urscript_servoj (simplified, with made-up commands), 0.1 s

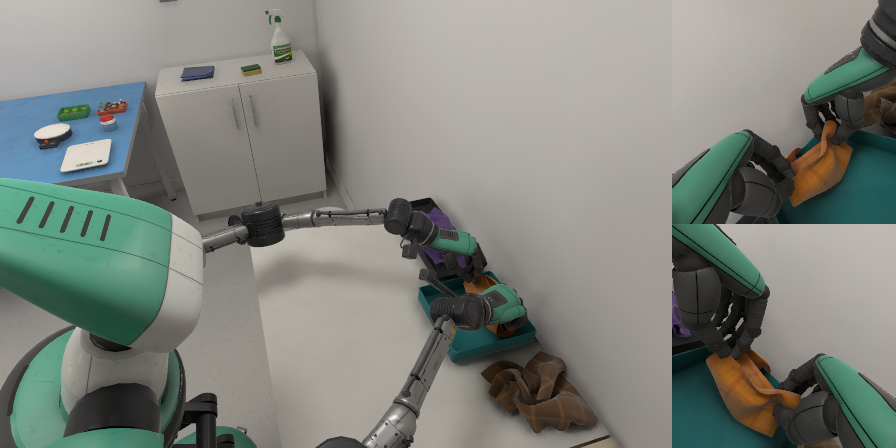R joints 106 13 -82 57 51 -43 43, 809 18 65, 31 15 -94, 91 24 35, 0, tips 17 45 121, 22 60 126, 4 61 125, -13 54 122, -27 56 109. L joints 96 33 -63 71 63 -46 15, 794 119 85, 29 -21 -93, -88 33 -34, 0, tips 17 -47 122, 23 -57 126, 5 -56 125, -13 -51 121, -27 -54 109. Torso joints 87. Base. Camera 374 -477 802, 16 76 -63, 97 -24 -5
right: servoj([1.8502, 0.2256, -1.4344, 1.0023, 0.8835, -0.7509, 0.7492])
right: rq_move(254)
right: set_thumb([0.017, 0.045, 0.121])
right: set_index([0.022, 0.060, 0.126])
right: set_middle([0.004, 0.061, 0.125])
right: set_ring([-0.013, 0.054, 0.122])
right: set_little([-0.027, 0.056, 0.109])
left: servoj([1.6774, 0.5724, -1.0988, 1.2308, 1.1074, -0.8069, 0.2670])
left: rq_move(255)
left: set_thumb([0.017, -0.047, 0.122])
left: set_index([0.023, -0.057, 0.126])
left: set_middle([0.005, -0.056, 0.125])
left: set_ring([-0.013, -0.051, 0.121])
left: set_little([-0.027, -0.054, 0.109])
set_torso([0.087])
set_base([0.000, 0.000, 0.0000])

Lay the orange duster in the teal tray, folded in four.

right: servoj([1.8371, 0.2740, -1.4385, 1.1059, 0.8480, -0.7843, 0.7972])
right: rq_move(255)
right: set_thumb([0.018, 0.063, 0.112])
right: set_index([0.020, 0.043, 0.119])
right: set_middle([0.005, 0.052, 0.122])
left: servoj([1.6394, 0.6324, -1.1022, 1.3470, 1.0626, -0.8202, 0.3378])
left: set_thumb([0.019, -0.065, 0.112])
left: set_index([0.020, -0.042, 0.119])
left: set_middle([0.004, -0.050, 0.122])
left: set_ring([-0.013, -0.052, 0.121])
set_base([0.000, 0.000, 0.0003])
